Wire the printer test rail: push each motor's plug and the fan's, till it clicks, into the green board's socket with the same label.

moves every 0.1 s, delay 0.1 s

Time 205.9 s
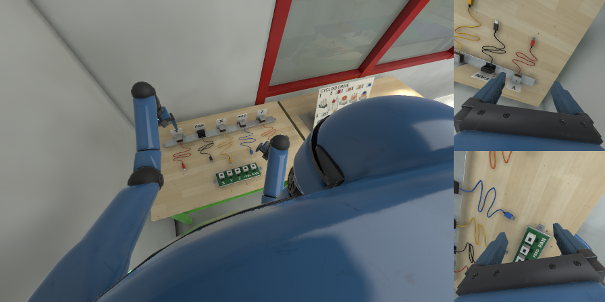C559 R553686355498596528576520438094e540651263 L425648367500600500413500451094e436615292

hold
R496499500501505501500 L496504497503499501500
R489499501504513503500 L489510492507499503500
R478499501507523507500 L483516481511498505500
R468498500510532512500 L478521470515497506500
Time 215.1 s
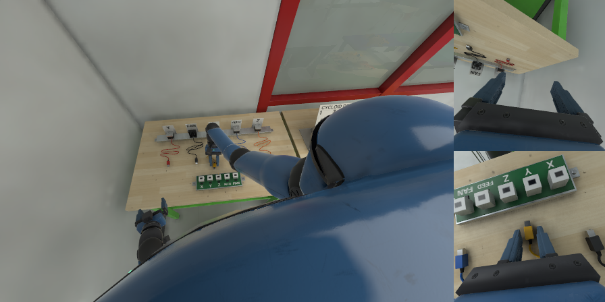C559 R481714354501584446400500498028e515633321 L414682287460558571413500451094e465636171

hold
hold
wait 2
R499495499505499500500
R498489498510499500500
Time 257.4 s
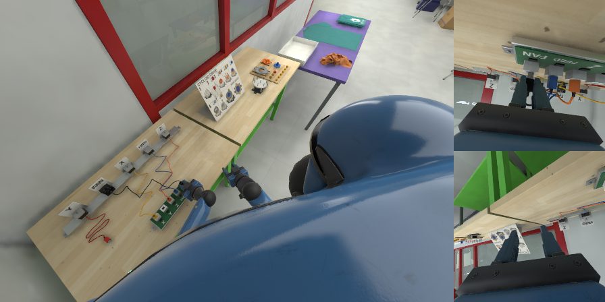C559 R502681336460557572413500452046e572636231 L437702320429554546445500416016e447652222

L498504500
L498503500
L498500500
L498496500
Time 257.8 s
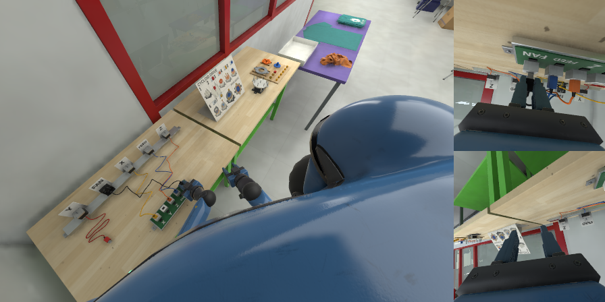C559 R502682336460557572413500452046e572636231 L438702320430555546445500416016e448652221

L499493500
L500493500
hold
hold
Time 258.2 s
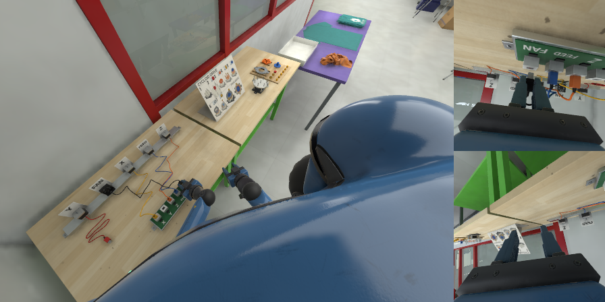C559 R502681336460557572413500452046e573636231 L437700319430555545445499416016e448652221

hold
hold
hold
L502502500500500499500
L503504501500499498500
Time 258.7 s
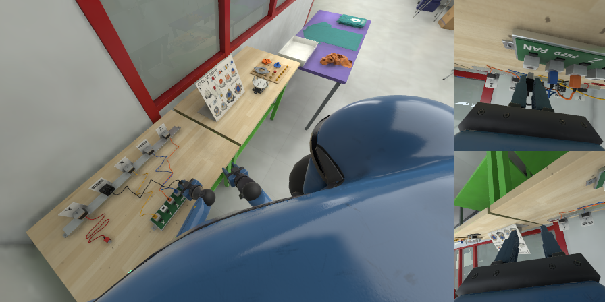C559 R502682336460557572413500452046e573636231 L437700319430555545445500416016e448652221

L502504501
L501504500500500499500
L500505500
L500506500
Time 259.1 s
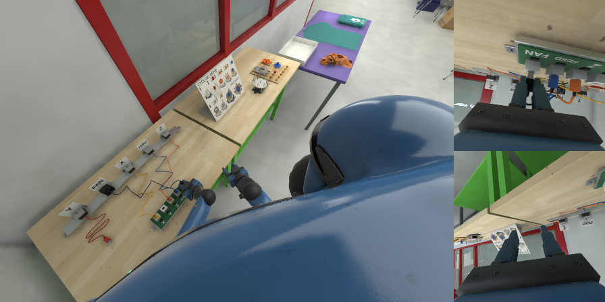C559 R502682336460557572413500452046e573636231 L438702320431557545446501416016e448652221

L500505500
L500505500
L500505500
hold
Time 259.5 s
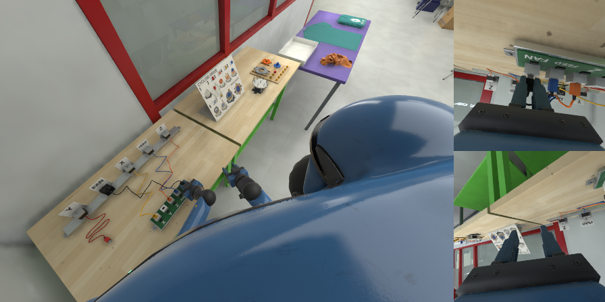C559 R502682336460557572413500452046e573636231 L438704320431556545446501416016e448652222

hold
L500502500499500499510
hold
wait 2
L499501500500500500500
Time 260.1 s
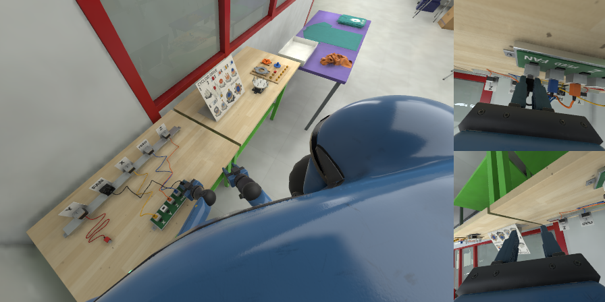C559 R502682336460557572413500452046e573636231 L438704320431557545446501416023e448652222

L500499500
L500497500
L500493500501500502500
L500493499
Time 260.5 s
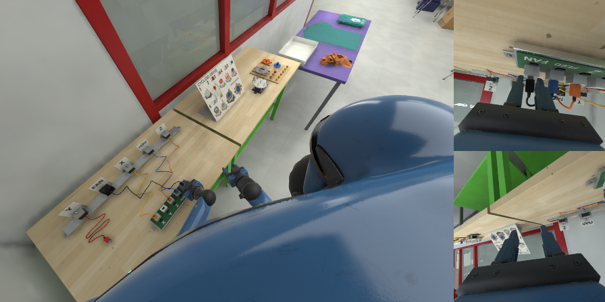C559 R502682336460557572413500452046e573636231 L438704320431556545446501416026e448652222

hold
hold
L500500500500500500474
hold
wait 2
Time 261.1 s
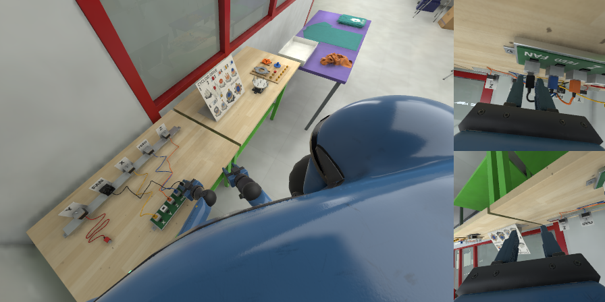C559 R502682336460557572413500452046e573636231 L438702320430555545446500416026e448652222

hold
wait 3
L500502500
L500505500
L500509500
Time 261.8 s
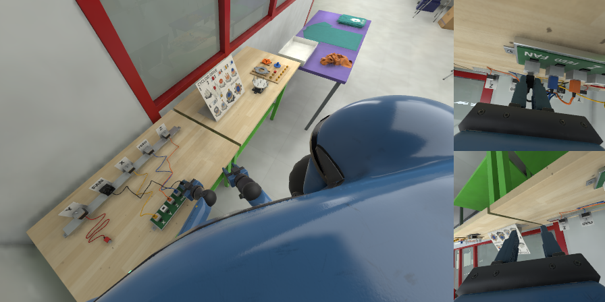C559 R502682336460557572413500452046e573636231 L438702320430555545446500416016e448652222

L499511500
L499510500
hold
L499503500
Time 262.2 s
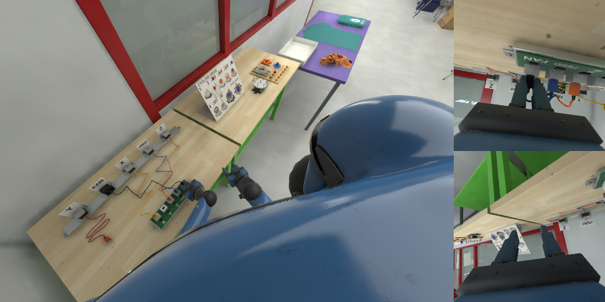C559 R502682336460557572413500452046e572636231 L438704320429553546446501416016e448652223

L499499500
L499498500
hold
hold
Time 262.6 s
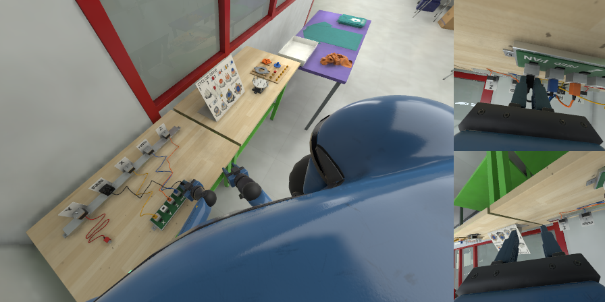C559 R502682336460557572413500452046e573636231 L438703319430555545446500416016e448652222

L500498500500500501516
hold
hold
hold
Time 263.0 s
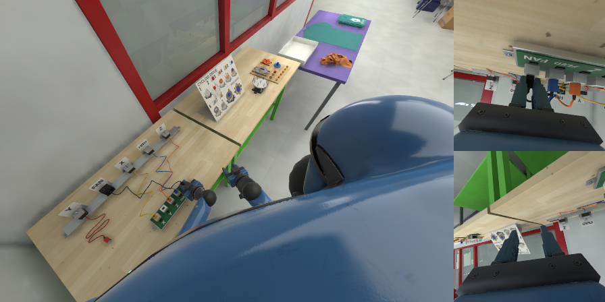C559 R502682336460557572413500452046e573636231 L438703320430555545446500416016e448652222

hold
hold
L501500499
L507494495499500498500
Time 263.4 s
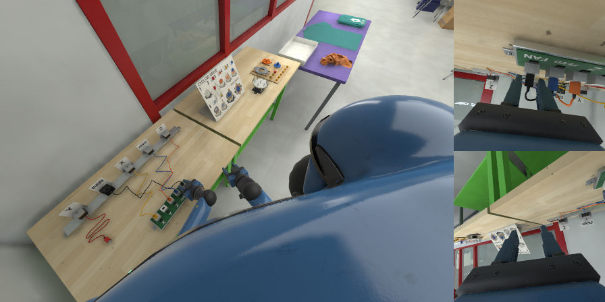C559 R502682336460557572413500452046e573636231 L438703320430555545446500416032e448652222

L512485491498500495500
L508474489496499493500
L497468488494499491500
L481473483494499489500
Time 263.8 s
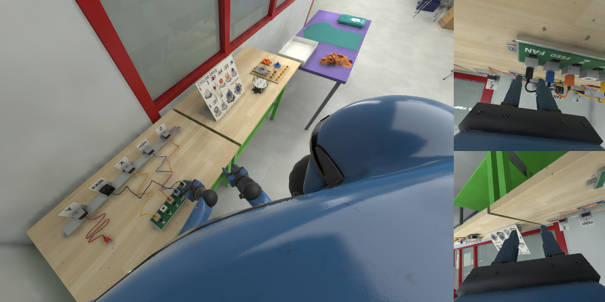C559 R502682336460557572413500452046e573636231 L442696316433561543446501416032e447652219

L466483476493499489514
L458493473493499489500
L457500472494499489500
L457502472494499490500
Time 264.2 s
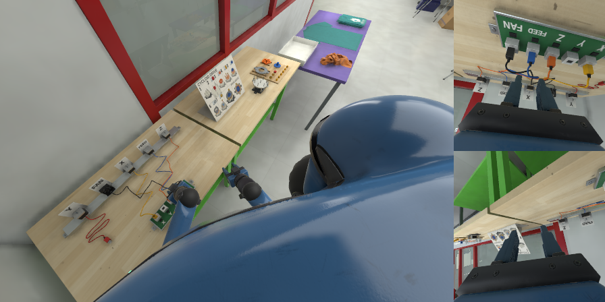C559 R502682336460557572413500451046e573636231 L429688307445576535447501415032e445651208

L457501472493499490500
L458501472493498490500
L458502472494498490500
L457502471494499489500
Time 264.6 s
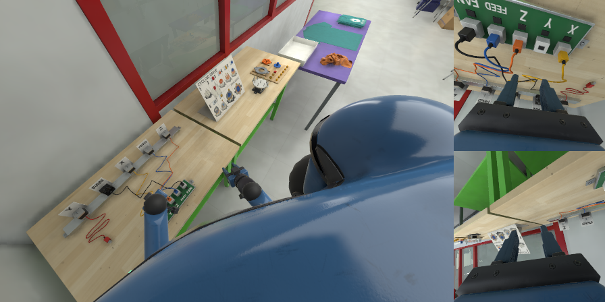C559 R502682336460557572413500452046e573636231 L410689294458587527449502414046e451650202

L456502471493499489500
L456502472493499490500
L456502472493499490500
L456501471492498490500
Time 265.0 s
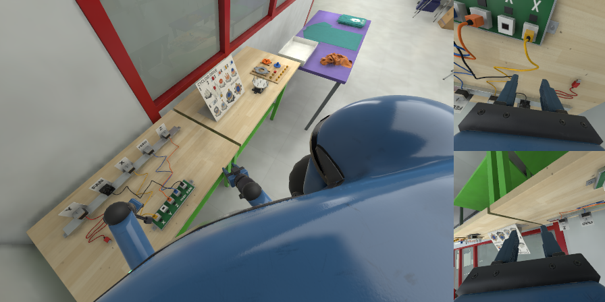C559 R502682336460557572413500452046e573636231 L391689282474595518450503414046e455651210

L457501471492498489500
L457501471492499488500
L457502472492499488500
L459506472492499488500
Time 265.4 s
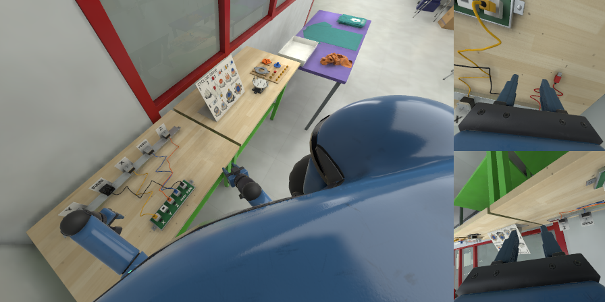C559 R502682336460557572413500451046e573636231 L372690268491599508451503413046e443652223

L462512474491499488500
L470521479490498486500
L479527484490498485500
L488523489492499488500
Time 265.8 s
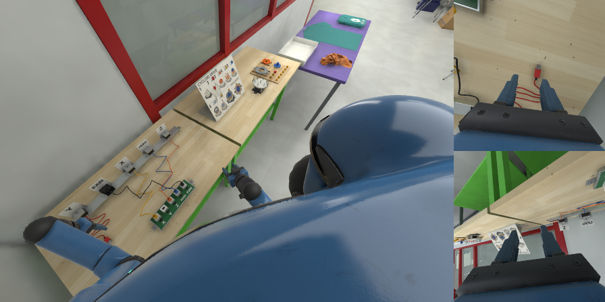C559 R502682336460557572413500451046e573636231 L356696257511599496453502412046e423648230

L494515494494500492500
L498507497
hold
hold
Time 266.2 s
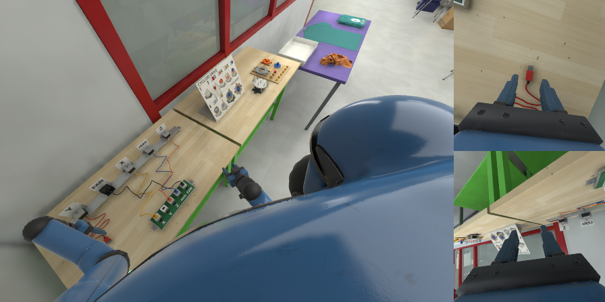C559 R502682336460557572413500452046e573636231 L352703254525596488454500411046e413644233

hold
hold
hold
L499501501
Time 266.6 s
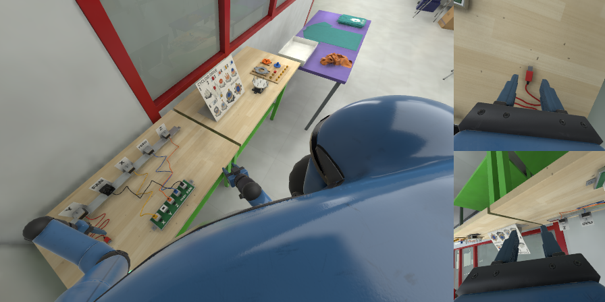C559 R502682336460557572413500452046e573636231 L352703254524596488454500411046e413644233

hold
L500500501
hold
hold
hold
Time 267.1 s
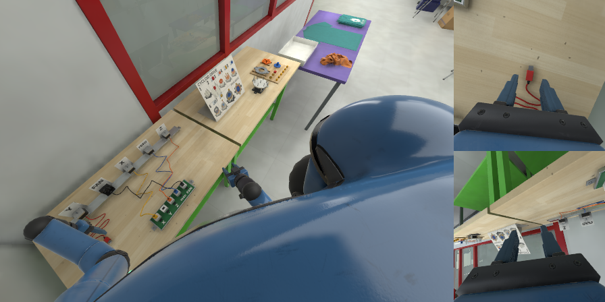C559 R502682336460557572413500452046e573636231 L352704254524596488454500411046e413644233

L501504499498499496500
L501508499496499491486
L501511499494500488500
L501513499493500487500
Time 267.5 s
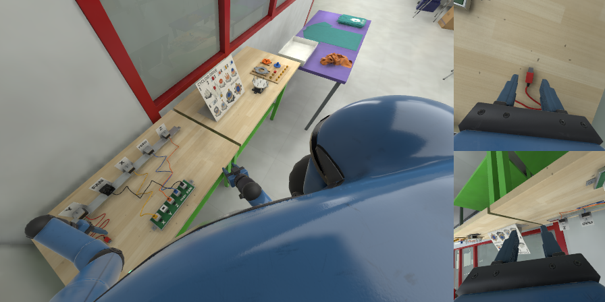C559 R502682336460557572413500452046e572636231 L352706254533593484455500411046e408642235

L501513499494500489500
L501511499496500492500
L502510499497499494500
L502509499498499497500
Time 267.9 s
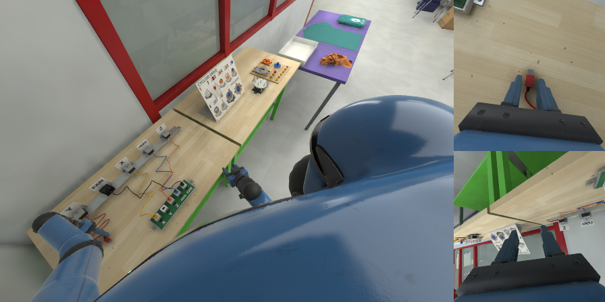C559 R502682336460557572413500452046e573636231 L353712253547585476455500411032e396633240

L501505499499500499500
hold
hold
L500500501500500500468
